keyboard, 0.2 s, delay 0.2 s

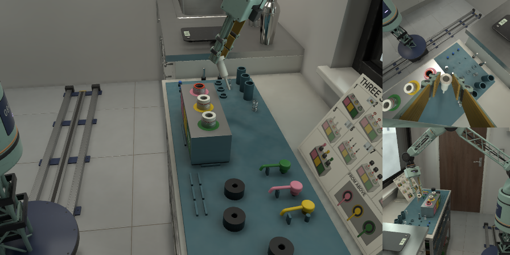R 98 479 1103, -32 93 19, 63 6 78, 39. Base. Camera 716, 0 58 81, 100 0 0

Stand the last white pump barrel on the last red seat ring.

> a22 r18 s23 i7 j6 x10
